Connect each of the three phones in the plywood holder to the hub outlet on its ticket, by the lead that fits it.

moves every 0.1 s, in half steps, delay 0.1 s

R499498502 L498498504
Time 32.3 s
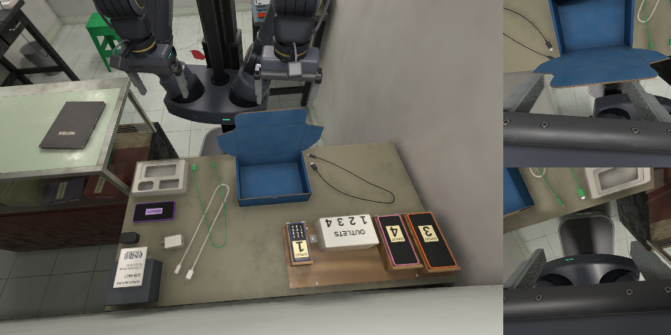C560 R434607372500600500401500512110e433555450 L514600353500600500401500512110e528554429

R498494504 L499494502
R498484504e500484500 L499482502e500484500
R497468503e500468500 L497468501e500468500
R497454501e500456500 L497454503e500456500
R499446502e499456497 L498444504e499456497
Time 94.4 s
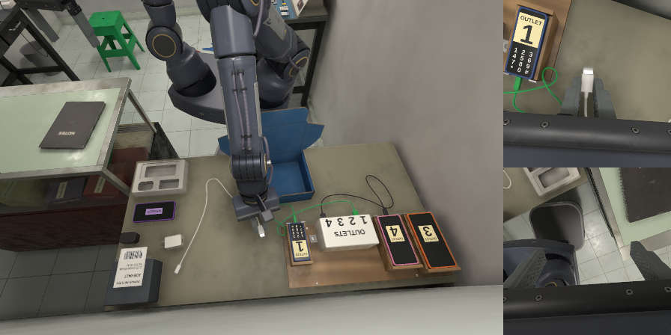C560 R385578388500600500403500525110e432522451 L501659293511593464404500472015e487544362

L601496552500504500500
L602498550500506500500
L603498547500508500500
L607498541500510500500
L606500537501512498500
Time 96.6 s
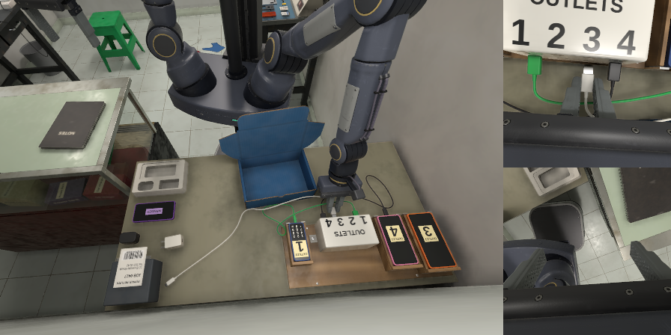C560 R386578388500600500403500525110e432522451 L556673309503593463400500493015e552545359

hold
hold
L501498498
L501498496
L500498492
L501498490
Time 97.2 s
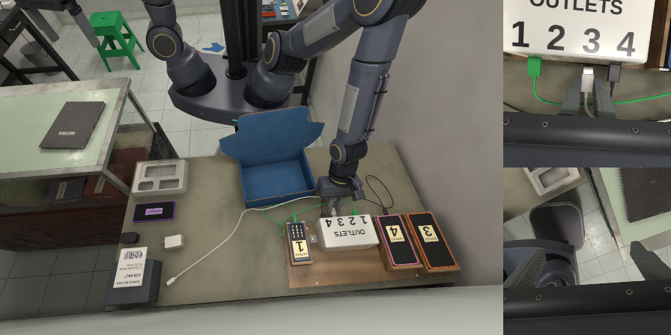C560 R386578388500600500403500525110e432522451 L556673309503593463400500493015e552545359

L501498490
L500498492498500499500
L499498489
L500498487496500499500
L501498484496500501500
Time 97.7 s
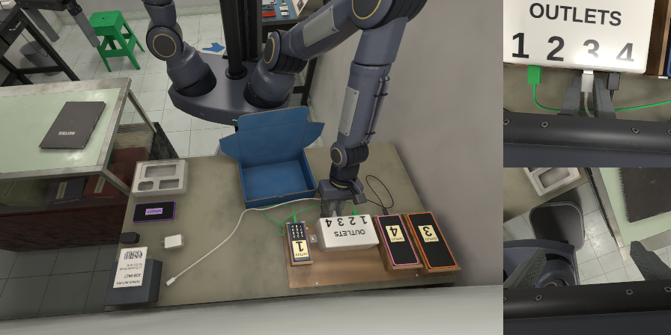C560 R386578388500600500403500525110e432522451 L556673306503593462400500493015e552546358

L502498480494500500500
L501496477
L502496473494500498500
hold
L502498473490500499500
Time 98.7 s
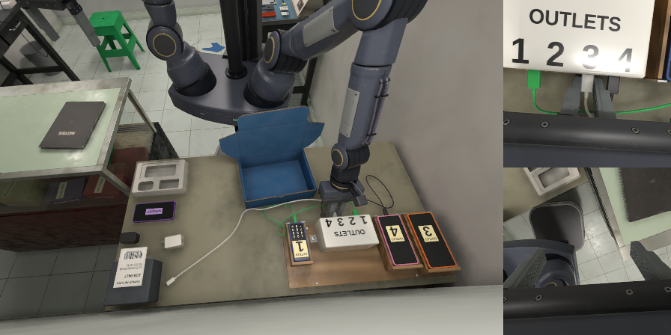C560 R386578388500600500403500525110e432522451 L556673305503593462400500493015e552547357

L498498506
L498498506
hold
L498498506502500501511
hold
hold
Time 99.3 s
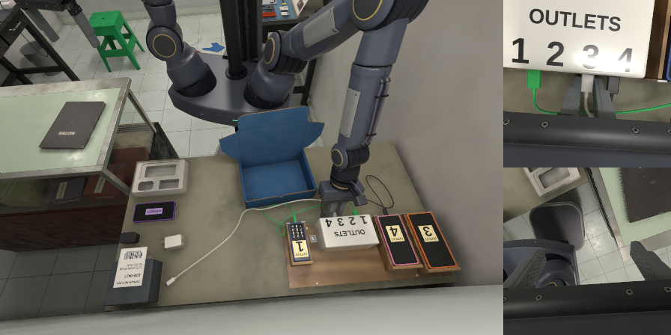C560 R386578388500600500403500525110e432522451 L556673305503593462400500493015e552546358

hold
hold
hold
hold
L497472501498502499500
L490444499498506499500
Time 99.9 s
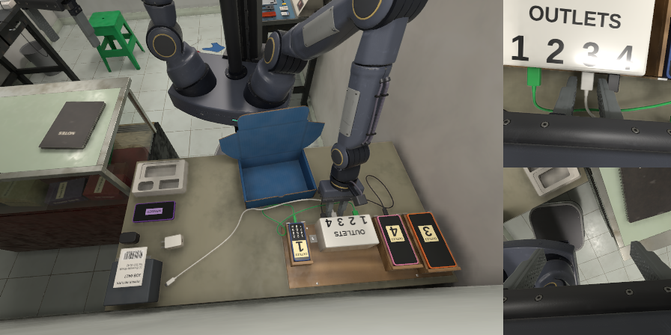C560 R386578388500600500403500525110e432522451 L556673306502593463400500493026e552546358

L468424490498512499500
L441428482500520500497
L415452471500522500500
L400478465500522500500
L389494459500522500500
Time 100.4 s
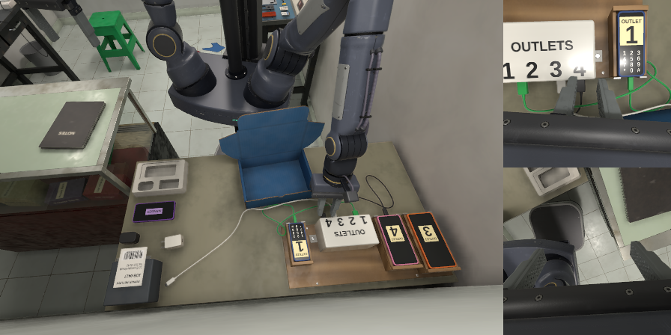C560 R386578388500600500403500525110e432522451 L542658301497593462400500507023e545537365

L389498459498522499500
L392500464498520499500
L392498464497520501500
L390498462499522502500
L389498459499522502500
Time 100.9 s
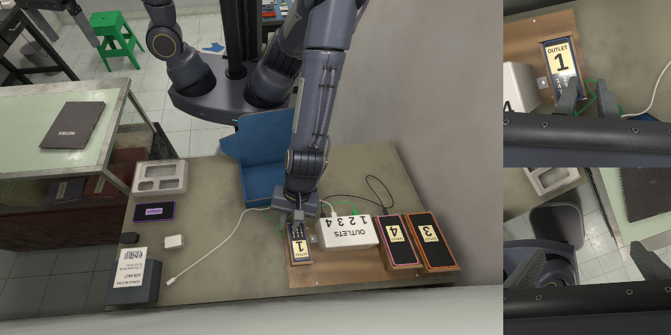C560 R386578388500600500403500525110e432522451 L514658291490592462403500525023e530539358

L390498462500522500500
L390498462498522499500e438524477
L388498461497522501500
L392498462497520501500
L392496462499520502500
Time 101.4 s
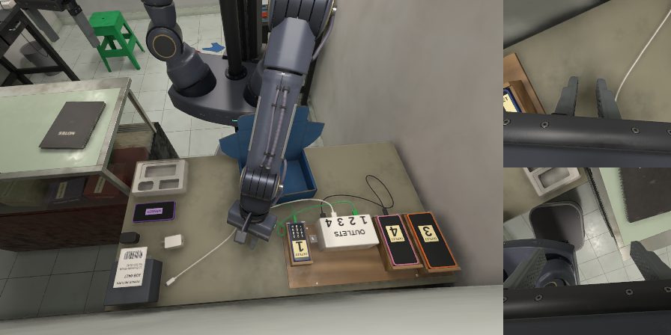C560 R386578388500600500403500525110e432522451 L489658281484592465409500542023e515545351

L392498462500520500500
L390498462498522499500
L390498462497522501500
L392498462499520502500
L393500461499520502500
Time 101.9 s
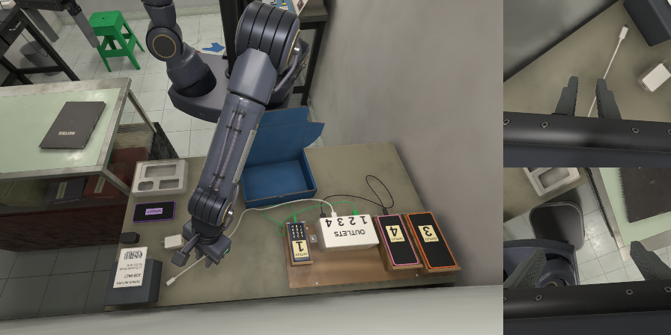C560 R385578388500600500403500525110e432522451 L458658270477592468420500560023e503555344

L394510463497522501500
L400524465497524501500
L425554473497524501500
L448580480499524502500
L474580490499518502500
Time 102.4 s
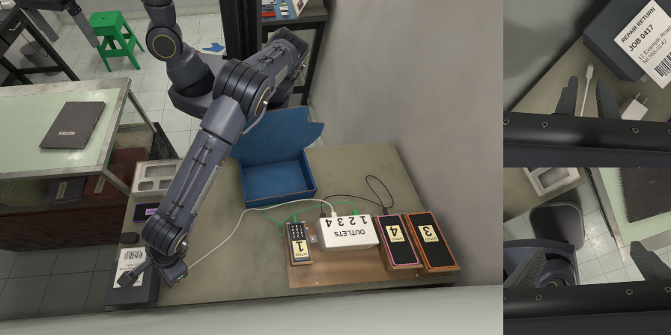C560 R385578388500600500403500525110e432522451 L434666261470592473433500575023e490575337

L487560496497512501500
L496528499497506501500
hold
hold
hold
hold
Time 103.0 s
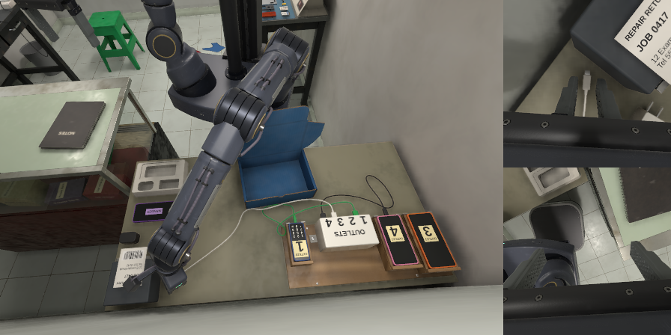C560 R385578388500600500403500525110e432522451 L431676260468591475439500580023e489588334

hold
L504498501
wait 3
L501518504
L501536504
L501544504
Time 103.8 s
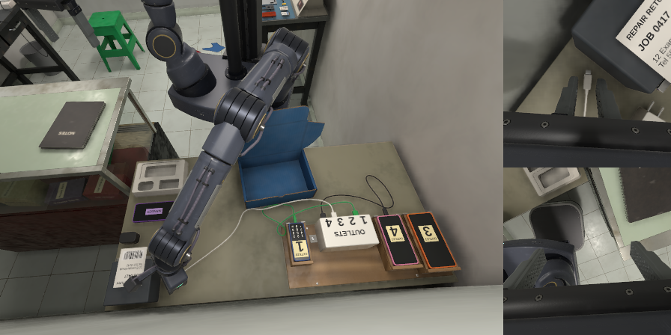C560 R385578388500600500403500525110e432522451 L431677260468591475439500580023e489589334

L499530502
L501516503
hold
hold
L499498502500500500477
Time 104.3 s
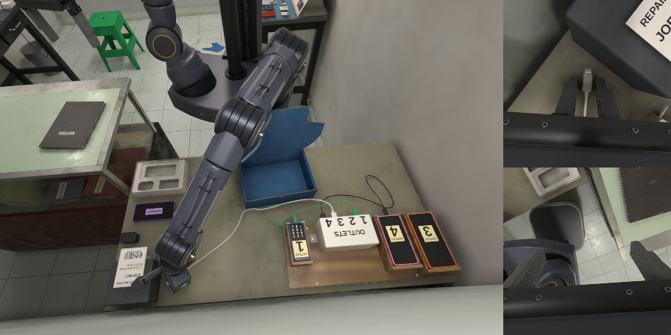C560 R385578388500600500403500525110e432522451 L431685260468591475439500580023e488594333

hold
hold
hold
hold
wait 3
L503470503500498500500
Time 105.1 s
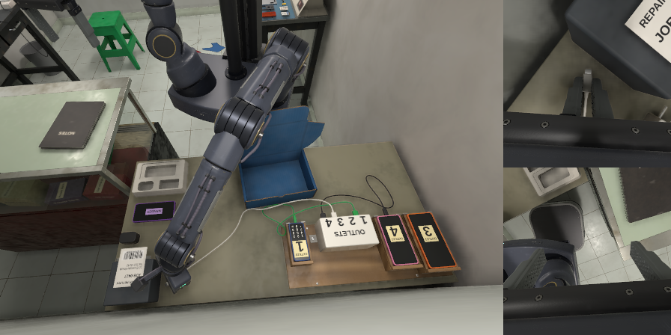C560 R385578388500600500403500525110e432522451 L431685260468591475439500580011e488594333

L505440504500492500500
L511408505500480500500
L521398513500468500500
L542406521500462500500
L565428533500460500500
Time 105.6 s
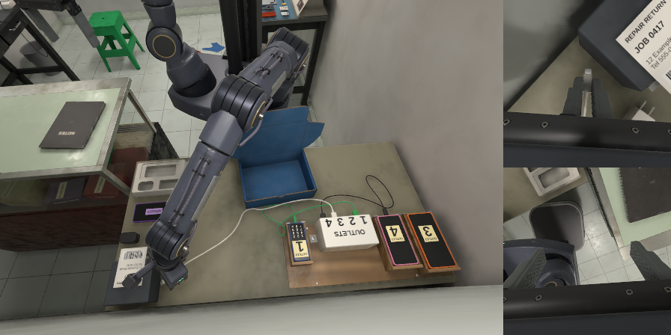C560 R385578388500600500403500525110e432522451 L433669261471591471430500571011e488579336

L585462543500460500500
L600480550500460500500
L607494554500462500500
L609496555503464499500
L606496556503462499500
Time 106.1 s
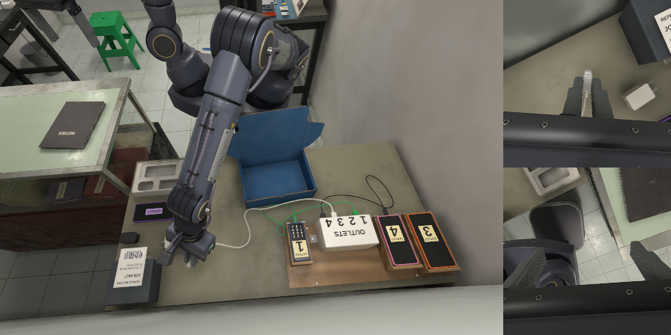C560 R385578388500600500403500525110e432522451 L454659272482591462410500543011e493555348

L605496553501462498500
L607498554500464500500
L609496555500464500500
L607496554500468500500
L607496554501472498500
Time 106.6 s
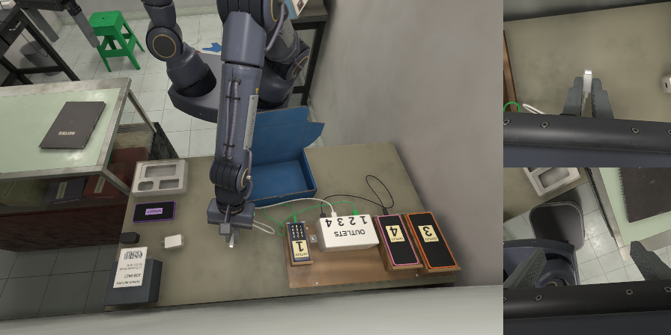C560 R386578388500600500403500525110e432522451 L481658285495591459401500512011e496544357

L607496552501478498500
L608494550500484500500
L610494551500490500500
L610494549
L611494547
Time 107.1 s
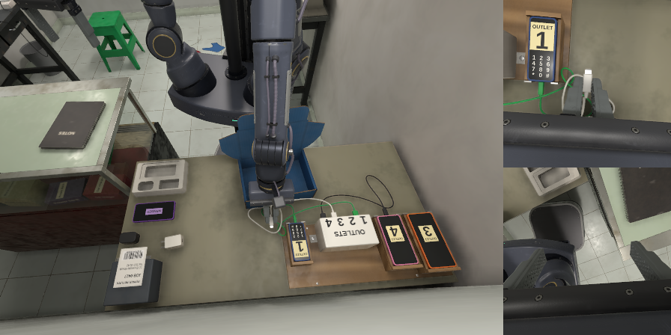C560 R386578388500600500403500525110e432522451 L509657298502591459400500494011e508536363

L608494544
L613496541
L611498534
L611498526
L612500522
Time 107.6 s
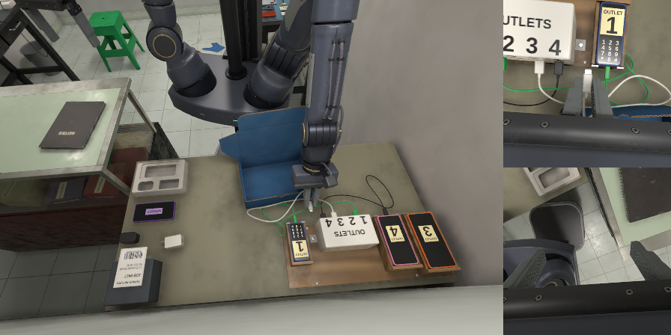C560 R386578388500600500403500525110e432522451 L537656309503591459400500493011e534533368

L613500520
L613502520e581514536
L614502518
L618502518
L622502517
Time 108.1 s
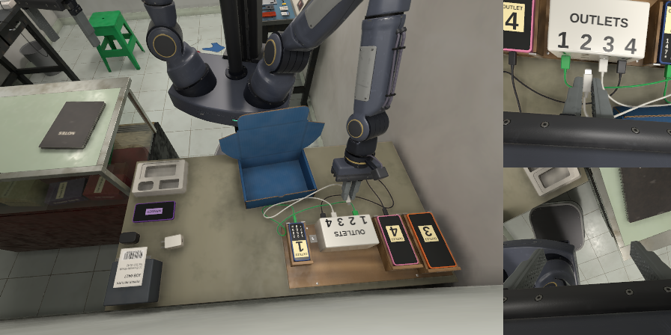C560 R386578388500600500403500525110e432522451 L565657313502591459400500493011e557536377

L619504516
L620506512
L619506509
L618508505
L616510504
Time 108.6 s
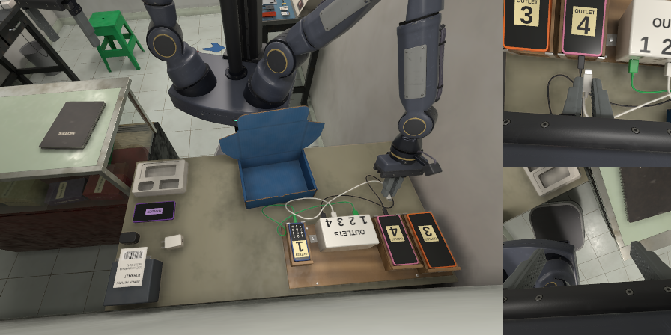C560 R386578388500600500403500525110e432522451 L593658316502591459400500493011e573544385

L601532498
L581558489
L549568484
L521560486
L502534492
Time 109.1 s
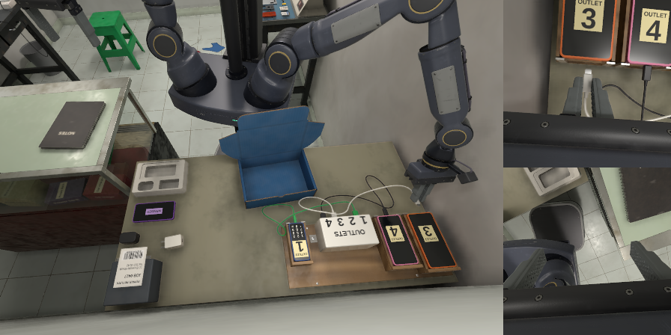C560 R386578388500600500403500525110e432522451 L620669314502591459400499493011e585559383

hold
L497498501
hold
hold
hold
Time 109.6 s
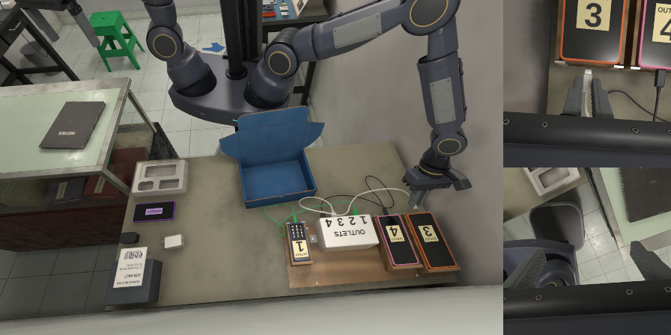C560 R386578388500600500403500525110e432522451 L620673313503591459400500493011e587562381

L497498501
L496496501
hold
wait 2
L499498497
L499498496
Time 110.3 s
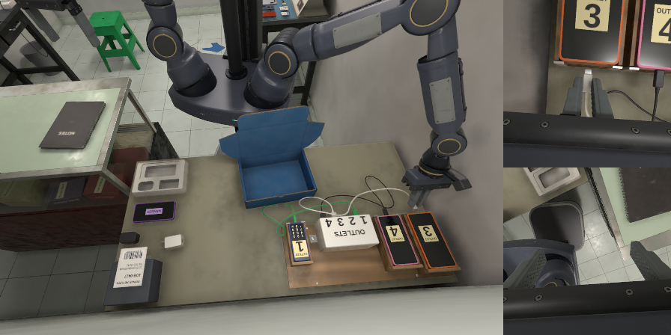C560 R386578388500600500403500525110e432522451 L620673313503591459400500493011e587562381

L500498494
L500498494
L498498493
L499498491
L499498489498500499500
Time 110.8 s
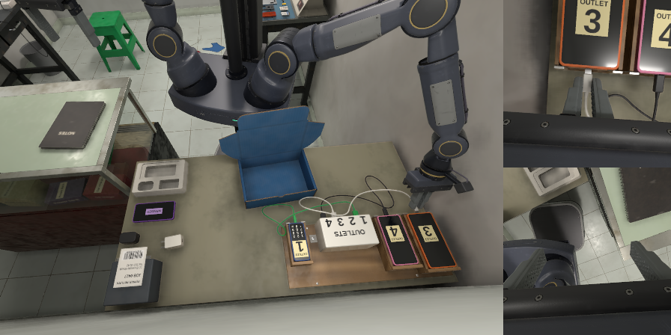C560 R386578388500600500403500525110e432522451 L620673311503591459400500493011e587563380

L500498487496500499500
L499498483
L500498479494500498500
L501498477
L500496473492500500500
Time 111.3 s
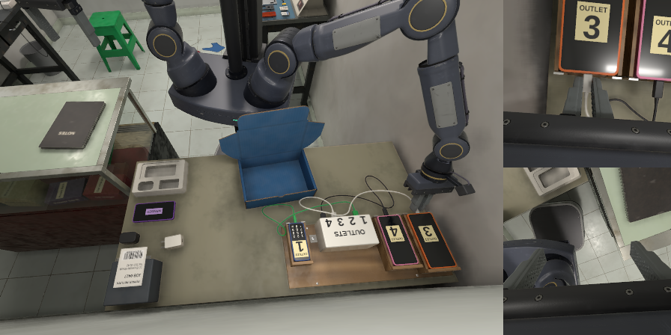C560 R386578388500600500403500525110e432522451 L620673310503591459400500493011e587564378

hold
hold
hold
L500498492499500497500
L498498506501500498500
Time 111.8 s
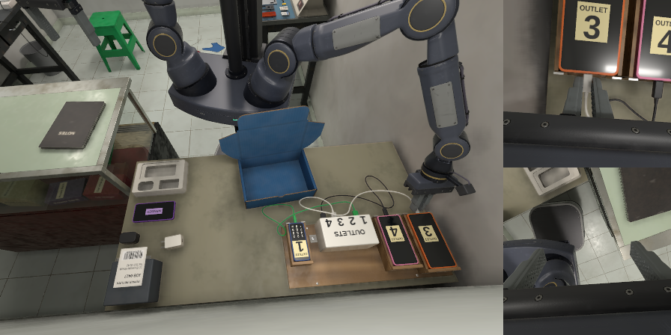C560 R386578389500600500403500525110e432522451 L620673310502591459400499493011e587564378

L498498508
L498498506500500500500
hold
hold
hold
L498498506
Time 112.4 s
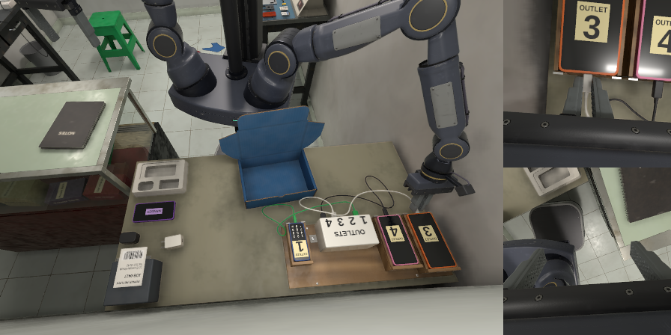C560 R386578388500600500403500525110e432522451 L620673310503591459400500493011e587563378

L498498506500500500511
hold
hold
hold
hold
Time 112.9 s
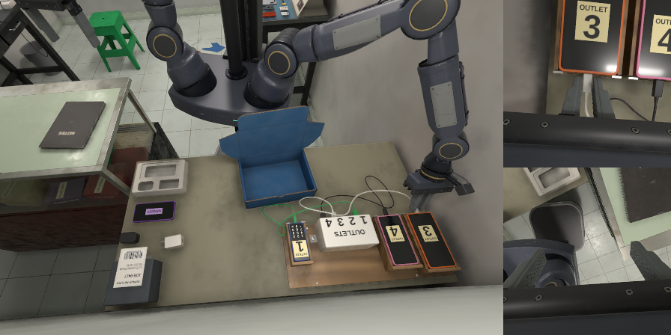C560 R386578388500600500403500525110e432522451 L620673310503591459400500493020e587563379

hold
hold
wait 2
L497480501
L499458504
L498434514
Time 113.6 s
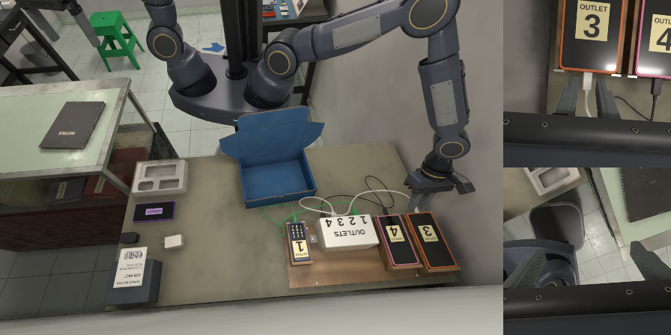C560 R386578388500600500403500525110e432522451 L620671310503591459400500493022e586562379

L497426529
L495422542
L495432549
L495448542
L497466530
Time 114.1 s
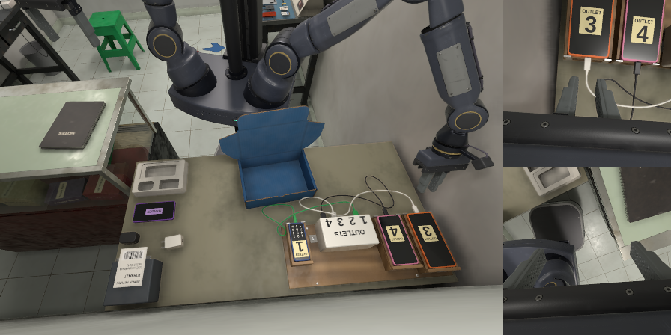C560 R386578388500600500403500525110e432522451 L619654319503591459400500493022e580550387

L497482516
L498492506
hold
hold
hold
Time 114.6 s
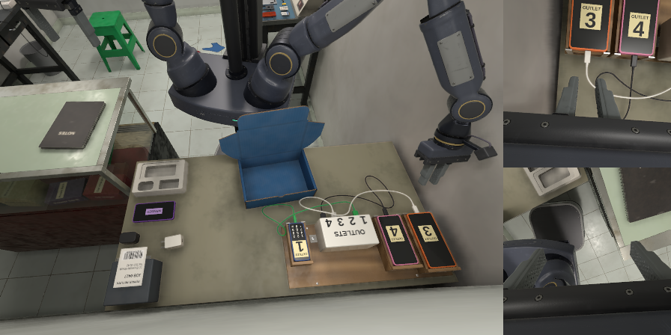C560 R386578388500600500403500525110e432522451 L619651322503591459400500493022e578546390

hold
hold
hold
hold
hold
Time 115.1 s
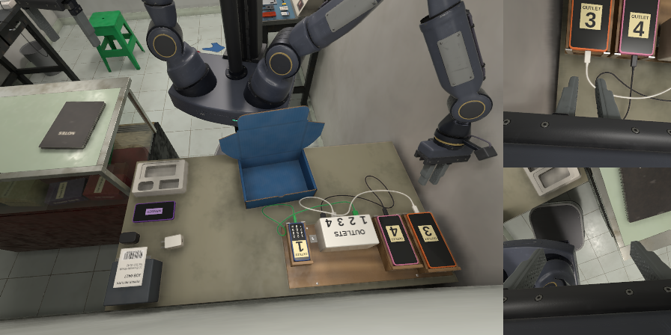C560 R386578388500600500403500525110e432522451 L619651322503591459400500493022e578546390

done
